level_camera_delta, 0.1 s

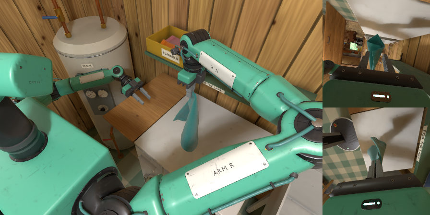R 97 499 511, 1 100 -1, 65 0 76, 3. L -105 700 675, 70 37 -61, 65 0 76, 40. Base. Camera 899, -2 75 66, 100 3 0

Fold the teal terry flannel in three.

R500500500500500500497 L500500500 B500500500
